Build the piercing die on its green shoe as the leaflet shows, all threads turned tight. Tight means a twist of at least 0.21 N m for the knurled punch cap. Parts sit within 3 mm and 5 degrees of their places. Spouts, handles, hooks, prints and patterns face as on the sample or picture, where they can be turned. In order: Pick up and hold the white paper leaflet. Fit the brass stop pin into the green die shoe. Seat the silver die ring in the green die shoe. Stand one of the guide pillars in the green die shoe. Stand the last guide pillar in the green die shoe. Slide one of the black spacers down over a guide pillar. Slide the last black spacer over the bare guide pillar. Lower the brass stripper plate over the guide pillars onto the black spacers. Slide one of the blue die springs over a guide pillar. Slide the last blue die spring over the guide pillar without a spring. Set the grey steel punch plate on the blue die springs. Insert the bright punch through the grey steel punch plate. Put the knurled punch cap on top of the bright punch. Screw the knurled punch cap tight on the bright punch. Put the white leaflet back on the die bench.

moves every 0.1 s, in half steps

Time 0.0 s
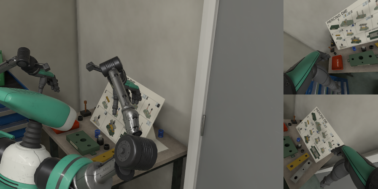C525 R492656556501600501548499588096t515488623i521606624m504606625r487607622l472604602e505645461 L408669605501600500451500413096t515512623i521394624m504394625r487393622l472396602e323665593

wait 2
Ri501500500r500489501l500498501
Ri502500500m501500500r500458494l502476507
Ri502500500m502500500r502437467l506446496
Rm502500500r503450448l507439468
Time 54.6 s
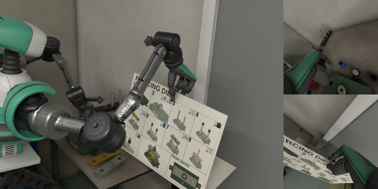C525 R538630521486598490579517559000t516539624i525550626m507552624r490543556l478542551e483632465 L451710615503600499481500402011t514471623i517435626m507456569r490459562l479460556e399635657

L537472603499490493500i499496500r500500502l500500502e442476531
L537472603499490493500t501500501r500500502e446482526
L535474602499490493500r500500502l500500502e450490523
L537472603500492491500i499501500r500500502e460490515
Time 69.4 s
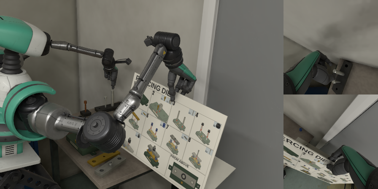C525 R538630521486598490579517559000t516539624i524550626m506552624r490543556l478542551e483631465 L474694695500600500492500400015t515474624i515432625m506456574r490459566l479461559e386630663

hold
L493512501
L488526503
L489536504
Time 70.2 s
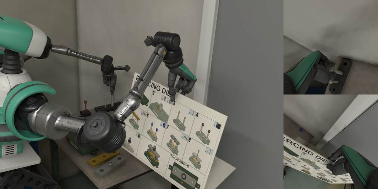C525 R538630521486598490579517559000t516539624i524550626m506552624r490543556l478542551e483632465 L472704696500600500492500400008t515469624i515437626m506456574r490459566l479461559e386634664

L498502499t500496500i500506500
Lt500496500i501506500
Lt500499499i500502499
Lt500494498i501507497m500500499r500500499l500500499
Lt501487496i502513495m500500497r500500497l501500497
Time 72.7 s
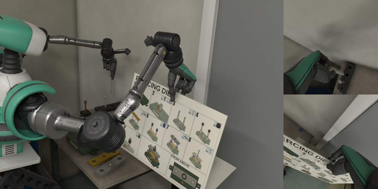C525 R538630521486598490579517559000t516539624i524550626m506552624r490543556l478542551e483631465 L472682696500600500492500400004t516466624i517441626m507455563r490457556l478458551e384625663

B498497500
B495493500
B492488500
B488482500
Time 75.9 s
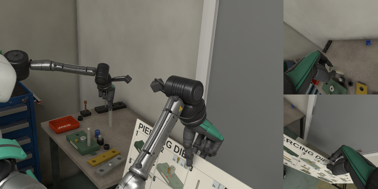C525 R541630430486598490579517558000t516539624i524550626m506552624r490543556l478542551e486631374 L476681605500600500492500400004t518467624i516441625m507455563r490457556l478458551e388625573

hold
L479502503500502500500
L455506506500504500500
L429512511500508500500
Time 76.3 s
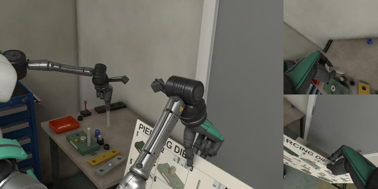C525 R541630431486598490579517558000t516539624i524550626m506552624r490543556l478542551e486631374 L472683606500600500491500400004t518467624i516441625m507455563r490457556l478458551e383625575

L412516515500510500500
L403518515500510500500t498486495
L403518515498510499500
L405518516498510499500e397518503
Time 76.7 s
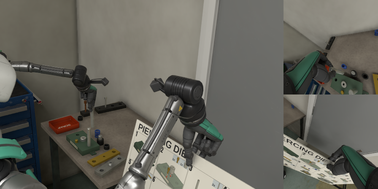C525 R541630431486598490579517558000t516539624i524550626m506552624r490543556l478542551e486631374 L452687610500600500483500401004t517467624i516441625m507455563r490457556l478458551e362629579

L412522515500510500500e407520497
L434530509500508500500e432518495
L458540505499508502500
L480532504
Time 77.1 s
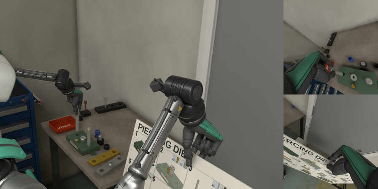C525 R541630431486598490579517558000t516539624i524550626m506552624r490543556l478542551e486631374 L438693612500600500476500403004t515467624i516441625m507455563r490457556l478458551e346633578

L493524501
L498510499
L498502499
hold
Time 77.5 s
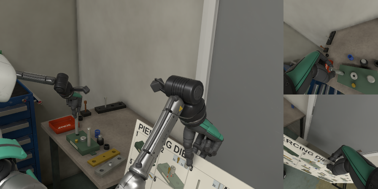C525 R541630431486598490579517558000t516539624i524550626m506552624r490543556l478542551e486631374 L437697612500600500476500403004t515467624i516441625m507455563r490457556l478458551e346634578

hold
hold
hold
hold
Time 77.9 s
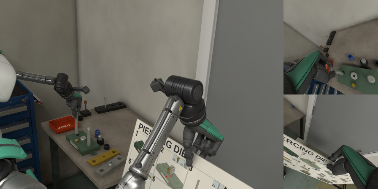C525 R541630431486598490579517558000t516539624i524550626m506552624r490543556l478542551e486631374 L437697612500600500476500403004t515467624i516441625m507455563r490457556l478458551e346634578

L502504501503502499500
L505510503
L504512502503500499500
L502510501
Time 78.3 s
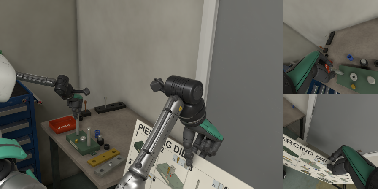C525 R541630431486598490579517558000t516539624i524550626m506552624r490543556l478542551e486631374 L438699613500600501475501403004t515467624i516441625m507455563r490457556l478458551e347635578

L498510499t502485496
L498508499
L496510498
hold
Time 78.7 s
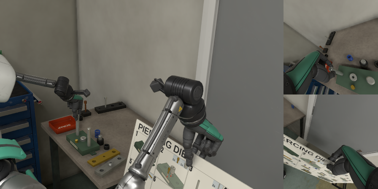C525 R541630430486599490579517559000t516539624i524550626m506552624r490543556l478542551e486631374 L438700613501600502475502403004t516467624i516441625m507455563r490457556l478458551e347635578

L497508501
hold
Lt502482493i503518493
L496514500t503472488i505527487m500500501
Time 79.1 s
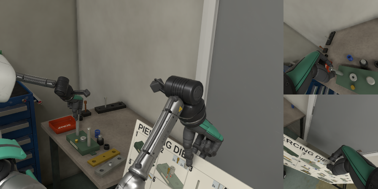C525 R541630430486598490579517558000t516539624i524550626m506552624r490543556l478542551e486631374 L438700613501600502475502403004t516466624i516441625m507455563r490457556l478458551e347635578

L496520498t504469486i506530485
L496522498t504469486i507531484
L496524498
L496524500m500500499
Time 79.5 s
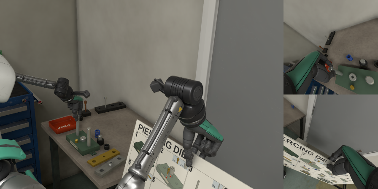C525 R541630430486599490579517559000t516539624i524550626m506552624r490543556l478542551e486631374 L438701612501600502475503403002t516465624i516441625m507455563r490457556l478458551e347635578

hold
hold
L493528501
L493536501
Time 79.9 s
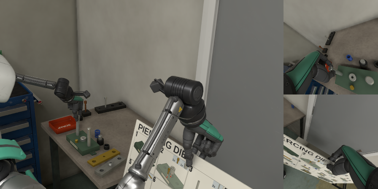C525 R541630430486599490579517559000t516539624i524550626m506552624r490543556l478542551e486631374 L438701612501600503475503403002t516465624i516441625m507455562r490457556l478458551e347635578

L494540499
L494544499
L493548501
L490546502
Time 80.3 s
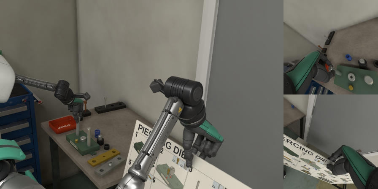C525 R541630430486599490579517559000t516539624i524550626m506552624r490543556l478542551e486631374 L439703612502600503475503403002t516465624i516441625m507455562r490457556l478458551e348636578

L490540502
hold
hold
hold
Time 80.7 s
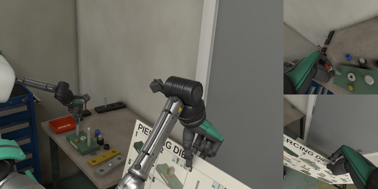C525 R541630430486599490579517559000t516539624i524550626m506552624r490543556l478542551e486631374 L438705612502600503475503403002t516465624i516441625m507455562r490457556l478458551e348636578

Rt509535481i492477487 L493518501t501484495i503517494
L493504501t501500500i500501500
L493500501t500501500i500499500
L494500499t500501500i500499500
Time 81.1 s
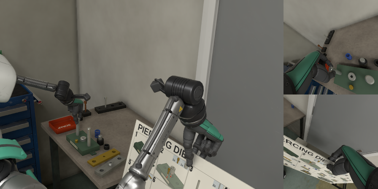C525 R541630431486598490579517558000t515539624i524549625m506552624r490543556l478542551e486631374 L438704612501600502475502403005t516467624i516440626m507455562r490457556l478458551e347636578

Lt500501499i500498499
Lt500502499i500498499
L497500501t499506500i499494500m500501504r500502503l501502502
Li499493500r501503504l501502503
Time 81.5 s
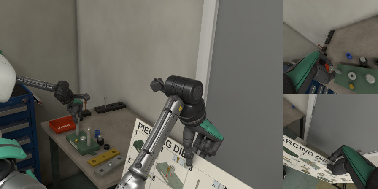C525 R541630431486599490579517559000t515539624i524549625m506552624r490543556l478542551e486631374 L437704612500600502475502403009t516470623i516436625m507455563r490458557l478459552e347636578

L500498500i499496500m500501508r501503504l501502504
Li500499500m500500505r500501505l500501505
Lr500500504
Lm500500502r500499503
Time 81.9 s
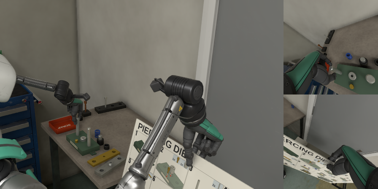C525 R541630431486598490579517558000t515539624i524549625m506552624r490543556l478542551e486631374 L438704612500600502475502403015t515474624i515432625m507456570r490460563l478461557e347636578

Lm500500502r500500502l501500502
L500502500r500500502
Lm499500502
Lm499500502
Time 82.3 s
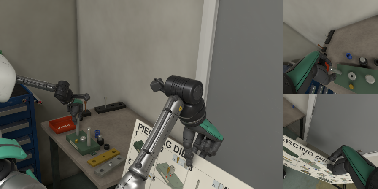C525 R541630431486598490579517558000t515539624i524549625m506552624r490543556l478542551e486631374 L438704612500600502475502403015t515474624i515432625m507457572r490460566l479461559e347636578

Lm500500502
hold
L498490499
L500472500e498488499
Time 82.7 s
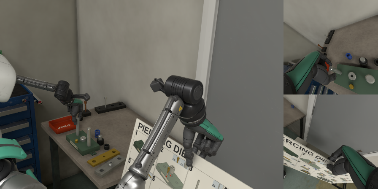C525 R541630431486598490579517558000t515539624i524549625m506552624r490543556l478542551e486631374 L438704612500600502475502403015t515474624i515432625m507457574r490460566l479461559e347636578

L501462503498500499500
L501468503
L499480502497500501500
hold
